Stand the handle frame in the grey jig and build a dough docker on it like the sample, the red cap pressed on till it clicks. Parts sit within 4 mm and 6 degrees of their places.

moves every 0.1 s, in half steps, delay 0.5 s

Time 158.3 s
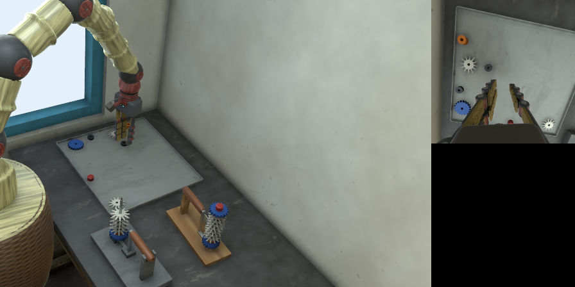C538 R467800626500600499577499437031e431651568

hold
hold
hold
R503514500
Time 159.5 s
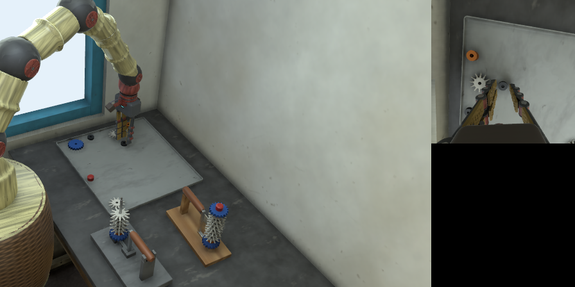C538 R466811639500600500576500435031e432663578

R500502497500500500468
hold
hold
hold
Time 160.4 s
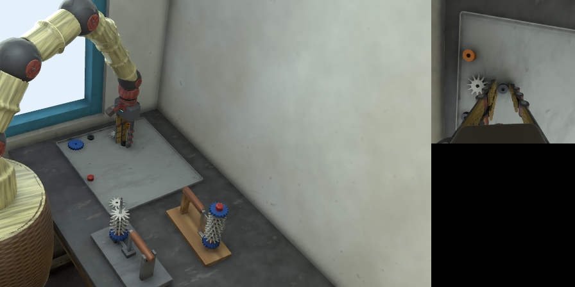C538 R466815639500600501576500435030e433665580

hold
hold
hold
R501474488
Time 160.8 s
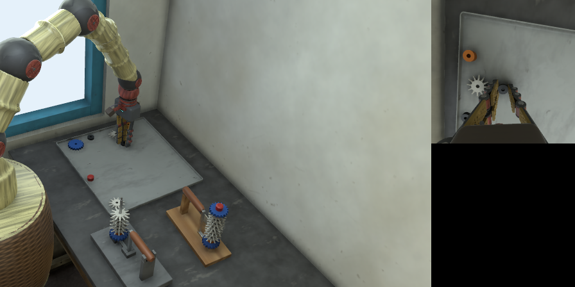C538 R466815640500600501576500435022e433665580

R502446477
R506430450
R509438418
R514448400499494502500
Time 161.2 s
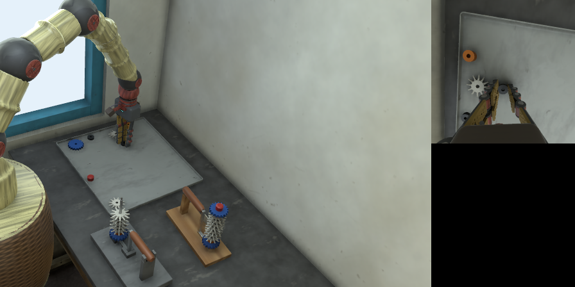C538 R466815640500600501576500435022e433665580

R517452397499490502500
R515454398497488500500
R515454398497486500500
R515456398497486500500
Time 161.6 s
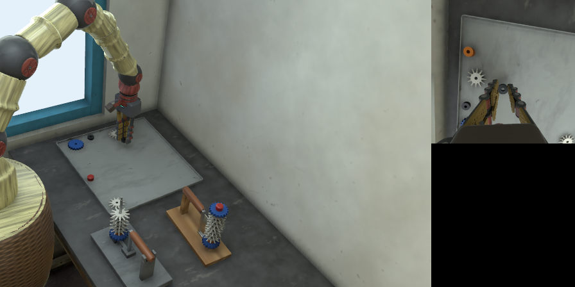C538 R467807635501600501576500435022e432658574

R514456397499486502500
R514454397498488499500
R517452397498488499500
R517454397497486500500
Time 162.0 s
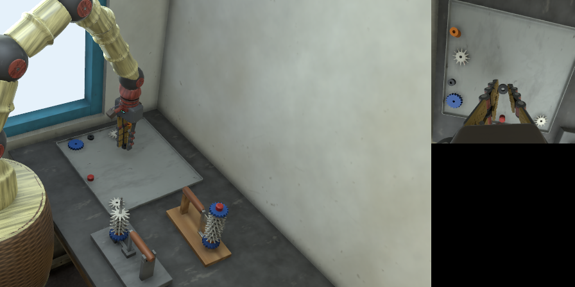C538 R470796612500600501580500440022e432645560

R517456397499486502500
R515456398497486500500
R515454398498488499500
R515454398498486499500
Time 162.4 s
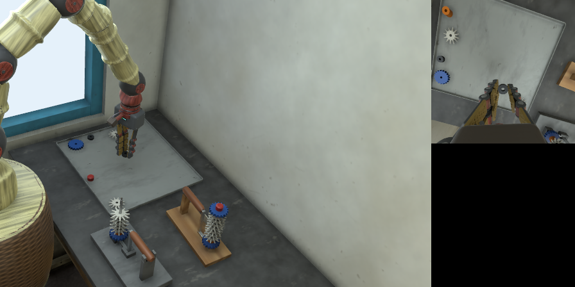C538 R473789593500600501585500447022e430636545

R515454396497486500500
R517454397497490500500
R518454398497494500500
R517454397
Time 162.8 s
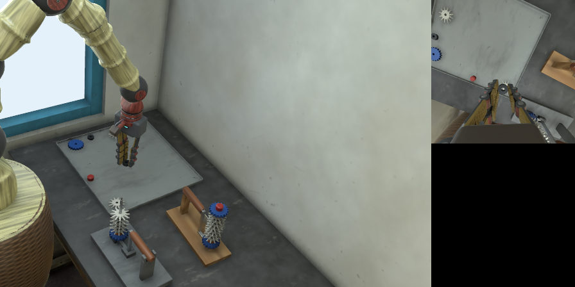C538 R477779570500600501590500457022e426628530

R516456401
R513462416
R511470436
R505482465
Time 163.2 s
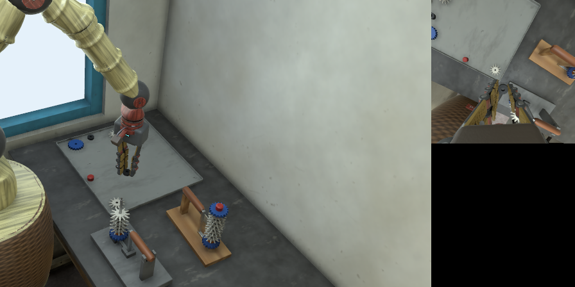C538 R480770548500600501593500464022e419622517

R504492488
hold
R500498500
hold
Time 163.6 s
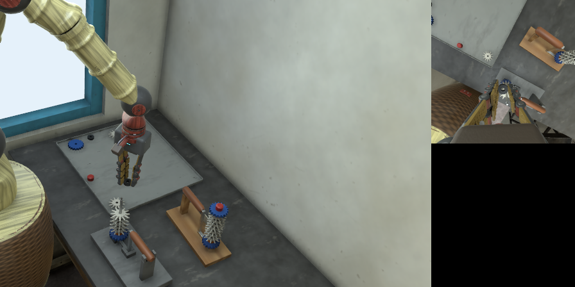C538 R483762530500600501594500465022e413618508

hold
hold
hold
hold
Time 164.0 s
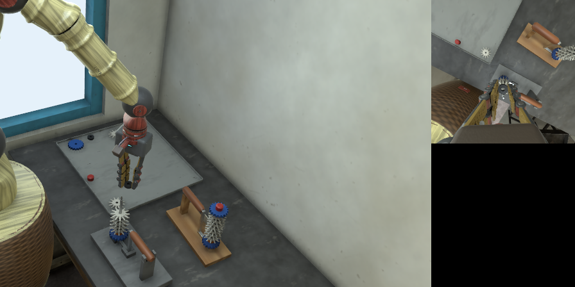C538 R484761527500600500594500465022e412618507

R491496479
R484498460
R481502455
R485510462500500500500
R491516479
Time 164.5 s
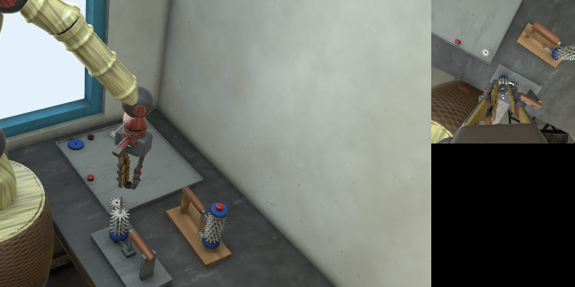C538 R484761527500600500594500465022e412618507

R497520493
R498518499
R498512499
R498506499
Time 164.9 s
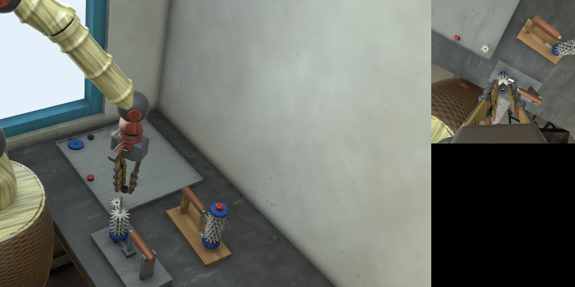C538 R482761522500600500594500465022e409617505

R497504498
R497504498
R498504499
hold
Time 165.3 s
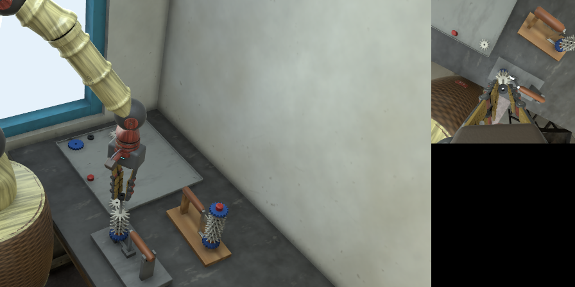C538 R480765518500600500594500465022e411618505

hold
hold
hold
hold
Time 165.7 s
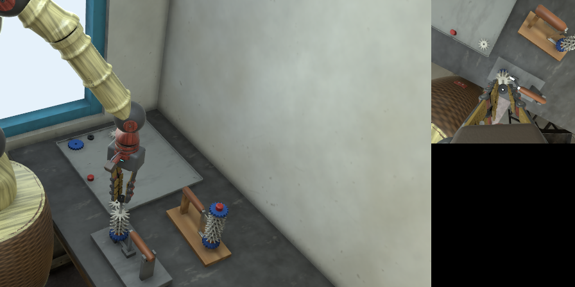C538 R480767518500600500594500465022e413619505

R498520499
R498542499
R498554499
R498546499
R497534498
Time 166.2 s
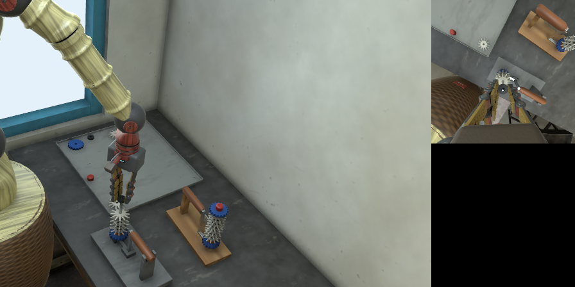C538 R480767518500600500594500465022e413619505

R497522498501500498511
hold
hold
hold
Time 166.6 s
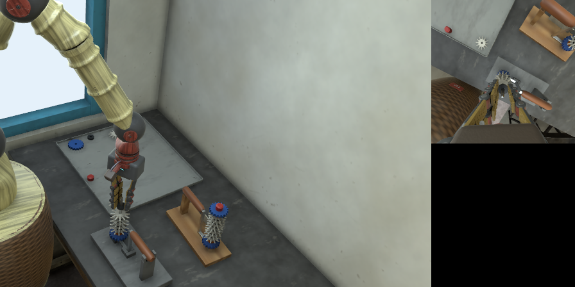C538 R481775518500600500594500465022e419622506

R497498500
hold
hold
hold
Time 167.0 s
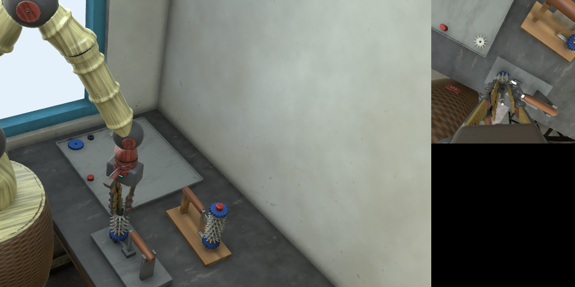C538 R480781518500600500594500465022e424624507

R500474503
R504454512
R514452542
R518470572500498500531
R510492593500492500500
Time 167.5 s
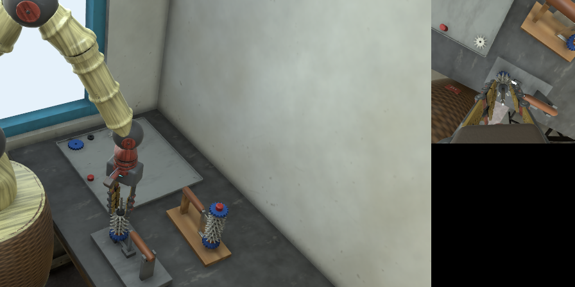C538 R480781518500600500594500465033e424624507

R494508599500486500500
R480518601502480501500
R473522601502478501500
R473526601503478500500
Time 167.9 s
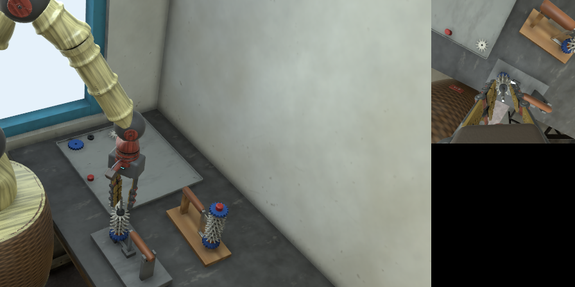C538 R482774522500600500594500465033e419622508

R475526602503478500500
R475526602502478501500
R475526602502478501500
R475526602504478501500
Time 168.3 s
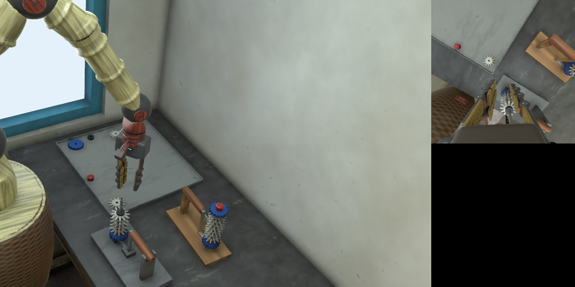C538 R482774540500600499596499471034e422623516

R475524602504478501500
R475524602503478500500
R475526602503478500500
R475526602503478500500
